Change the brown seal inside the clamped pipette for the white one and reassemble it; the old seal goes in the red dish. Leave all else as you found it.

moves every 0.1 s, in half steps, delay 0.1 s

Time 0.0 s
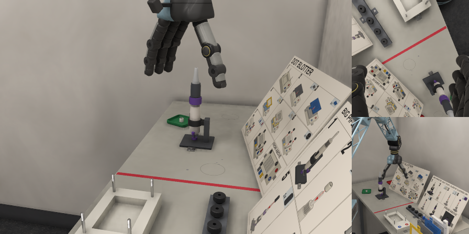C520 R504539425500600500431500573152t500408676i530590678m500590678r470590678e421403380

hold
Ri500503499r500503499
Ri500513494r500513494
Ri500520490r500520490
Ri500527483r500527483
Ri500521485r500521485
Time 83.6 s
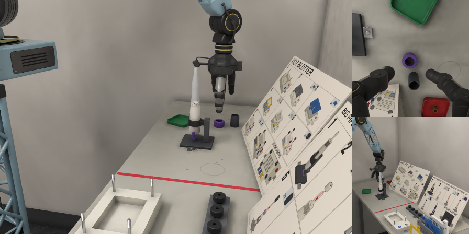C520 R539593523499600500523500597056t500459676i530625657m500538678r470624657e473432496

R499532499
hold
hold
hold
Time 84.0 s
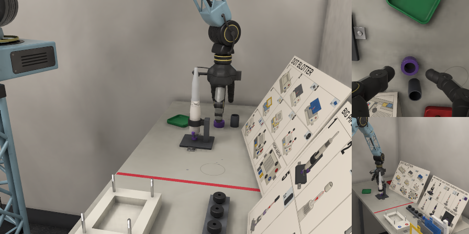C520 R539597523500600500523500597056t500459676i530625657m500538678r470624657e475434497

hold
R500520500t500503500m500497500
R500540497t500507500m500494500
R500544497t500510500m500491500
R500530500t500511500m500489500
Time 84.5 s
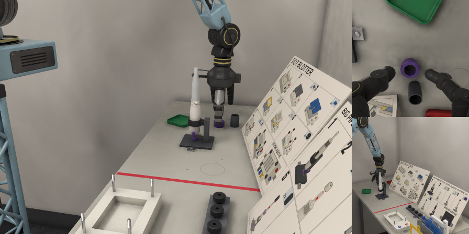C520 R539602522500600500523500597048t500463676i530625657m500535678r470624657e477438497

R497514500t500511500m500489500
Rt500504499i500499500m500494499r500499501
Rt500510497i500496503m500485495r500495504
R500498500t500516494i500493506m500474490r500493506
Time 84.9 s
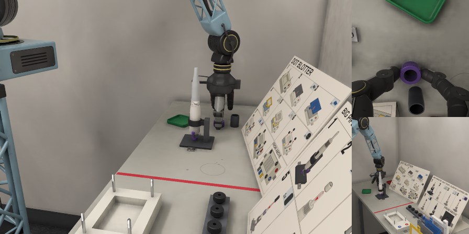C520 R539605522500600500523500597034t500470676i530620661m500527678r470623658e478439498

R500480500t500518493i500493505m500473489r500492506
R500458500t500519493i500494504m500472489r500492506
R500430500t500518494i500496503r500492506
R497412500500498500500i500499501r500492505
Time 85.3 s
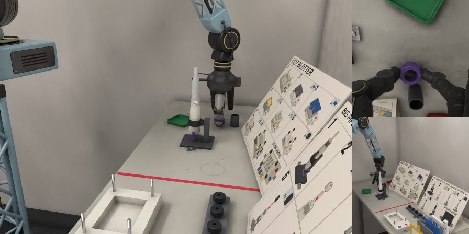C520 R539599522500600500523500597032t500472675i530608670m500527677r470614665e475434496

R500396500500484500500r500492505
R500388500499470501500r500492505
R501386499500460503500r500492505e457442456
R500386500500458503500i500499500r500492504e457446456
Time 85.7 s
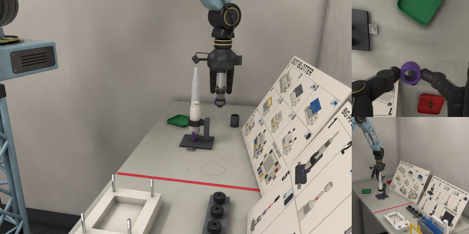C520 R539578522500600500509500600032t500472675i530609670m500527677r470605671e466421491

R499386499500458500500r500491504e457448459
R499386499500458500500e454450464
R496388493500458500500i500495503
R492394483500458503500i500493504
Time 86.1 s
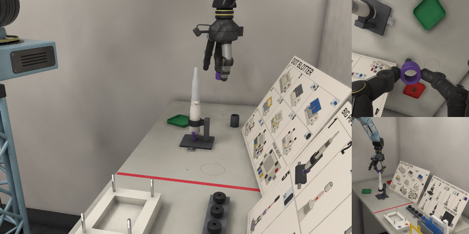C520 R538555522501600500480500598032t500472675i530607670m500527677r470595675e456411483

R475406463500460503500
R459424442499460501500
R447450423500458500500i500497501m500471489
R440472413501458501500
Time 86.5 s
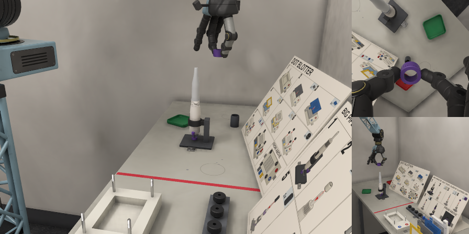C520 R533538514501600500452501588032t500472675i530600674m500527677r470595676e443401474

R437492408500460503500i500497501
R437502408499460501500i500496501
R444514417499458501500
R453524429499458501500
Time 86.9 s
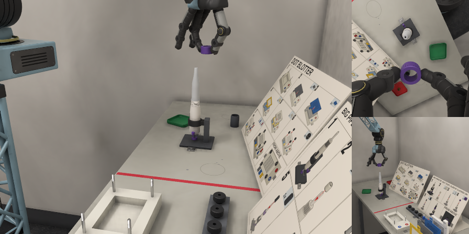C520 R519536494501600500426501567032t500472675i530595676m500527677r470595676e432395465

R471534453500460503500
R483534474501462501500
R494524491500476500500
R499510499500490500500
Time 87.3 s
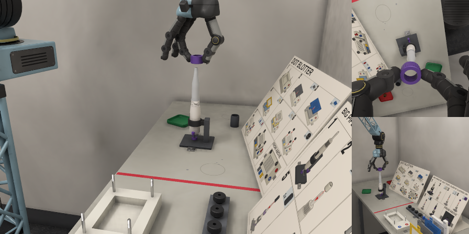C520 R514542487500600501412500548032t500472675i530594676m500527677r470595676e432396460

R499500501
hold
hold
R500524503500484500500
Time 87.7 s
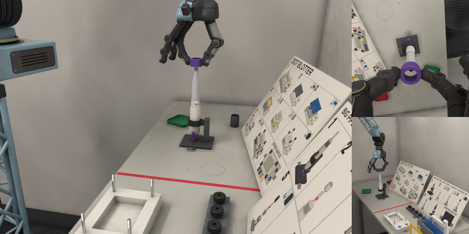C520 R514543487500600500411500546032t500472675i530594676m500527677r470595676e432396460

R499546507500468500500
R500564506500458500500e543532478
R500562503499458499500e543532475
R499564501500458500500e544534476
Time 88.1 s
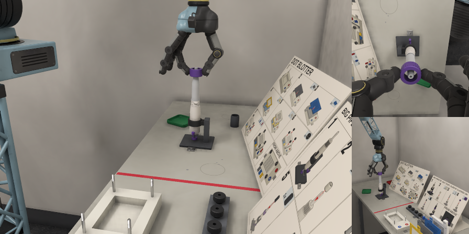C520 R514554488500600500403500522032t500472675i530594676m500527677r470595676e440401456

R500562500500458500500e543534481
R500560500500460500500
R500552500499462499500
R500538500500476500500
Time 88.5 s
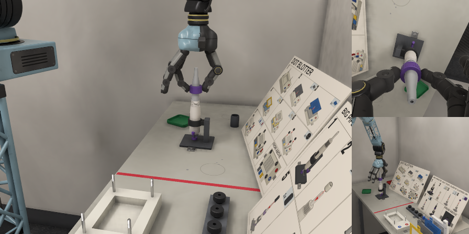C520 R514566488500600500400500494032t500472675i530594676m500527677r470595676e448408452

R500524500500490500500
R500514500
R497512500
R500512500
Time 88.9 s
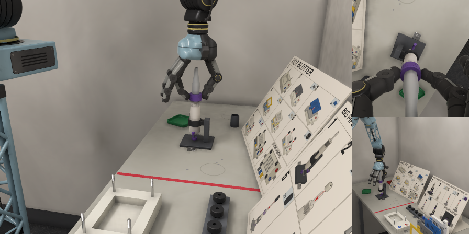C520 R514570488500600500401500489032t500472675i530594676m500527677r470595676e451410452

R501510499
hold
hold
R501502501501544499500
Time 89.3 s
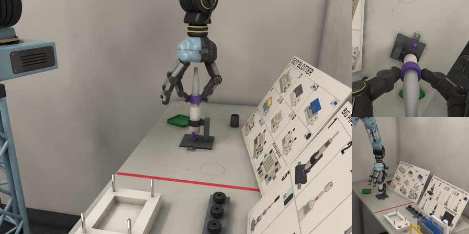C520 R514571488499600500400499491032t500472675i530594676m500527677r470595676e452411452

R500502500501586499500t500525490i500501500m500460481
R500502503499610499500t500526490m500459480
R499502501500614500500t500527490
R499502501500616500500i500499501
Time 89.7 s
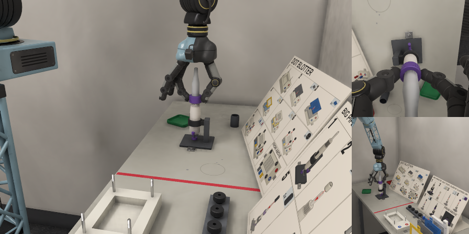C520 R514571488500600500416500554031t500472675i530596676m500526677r470595676e451408461

R499502501500618500500
R500502503499618501500
R500502503500618500500
R500502503500618500500
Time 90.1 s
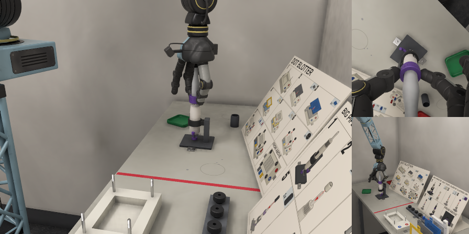C520 R514571487500600500481500598031t500471675i530595677m500526677r470595676e450406472

R499502504500618500500
R499502504500618500500
R499502504500618500500
R499504504500618500500
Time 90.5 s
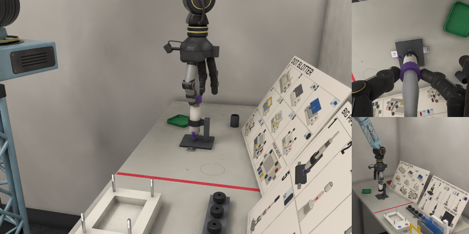C520 R514571487500600500559500580031t500471675i530595677m500526677r470595676e449405483

R499504504500618500500
R500502506500618500500
R500504506500618500500
R500504506501618501500
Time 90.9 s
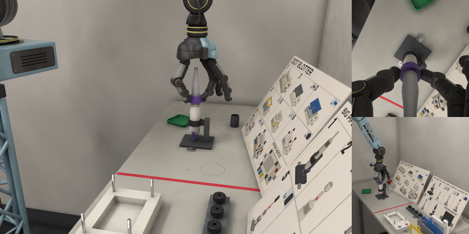C520 R514571487500600500599500511031t500471675i530595677m500526677r470595676e449406494

R500504506501618501500
R500504506500618500500
R500504506499616501500
R503504506499612501500
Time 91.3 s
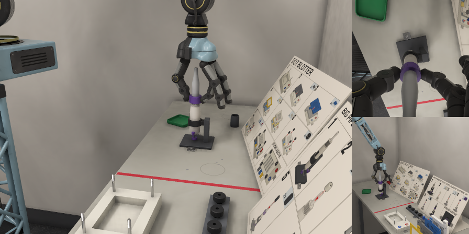C520 R514571487500600500576500435031t500472675i530595677m500526677r470595676e448408505

R503504506500612500500
R501504504500612500500
R501504504500610500500
R504504504499608501500
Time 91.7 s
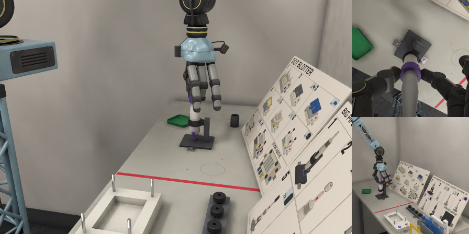C520 R514571487500600500509500400031t500472675i530595677m500526677r470595676e448411517

R503504503499606501500
R503504503500606500500
R503504503500606500500
R503504503500604500500
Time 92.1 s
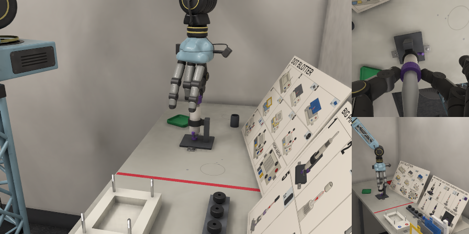C520 R514571487500600500440500420031t500472675i530595677m500526677r470595676e447416528

R503504503500602500500
R501504501500602500500e499540559
R501504501499602501500
R501504501499600501500
